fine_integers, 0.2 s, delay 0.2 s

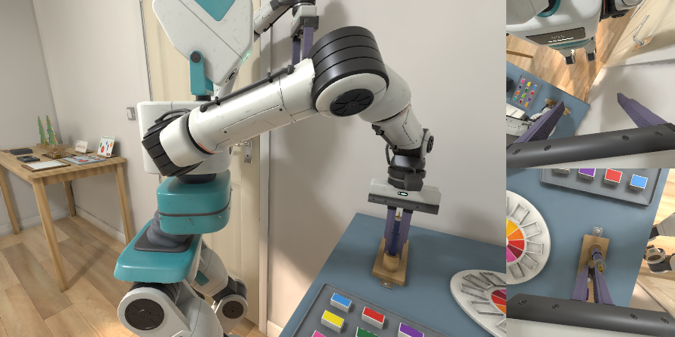R 531 -213 30, 0 0 -100, -81 58 0, 12. L 361 92 463, 0 0 -100, 0 100 0, 128. Base. Camera 179 -683 360, 4 97 -25, 100 -4 0
53122,-21272,2989,14345,-27937,33,1213,36124,9176,46279,-6,31412,-12,12800,0,0,0

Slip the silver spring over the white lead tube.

53234,-21072,2999,14356,-27928,40,1209,36124,9174,46280,-3,31410,-13,12800,-31,6,-2
